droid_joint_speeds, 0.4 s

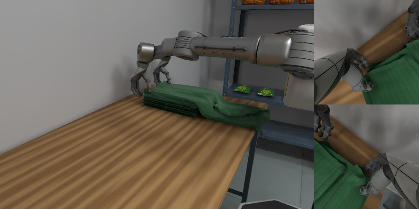R joints 78 22 -61 41 70 -79 29, 815 -148 60, -43 -2 -90, 90 5 -43, 50, tips 13 17 134, 25 84 135, 6 83 135, -11 84 131. L joints 91 16 -95 40 98 -66 46, 813 51 60, -39 -3 -92, -92 -6 39, 51, tips 13 -17 134, 25 -85 135, 6 -84 135, -11 -85 132. Torso joints 653. Base. Camera 31 1051 475, 53 -76 -36, -82 -57 0

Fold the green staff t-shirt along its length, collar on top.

[0.00, 0.00, 0.00, -0.01, 0.00, -0.02, 0.01, 0.66, -0.003, -0.013, 0.001, 0.000, 0.005, 0.002, 0.000, -0.005, 0.000, 0.000, -0.012, 0.000, 0.01, 0.03, -0.01, 0.07, -0.01, 0.01, 0.04, 0.67, 0.000, -0.018, -0.003, -0.003, -0.003, 0.001, 0.000, 0.011, -0.003, 0.000, 0.016, 0.000, 0.000, 0.000, 0.000, 0.000]
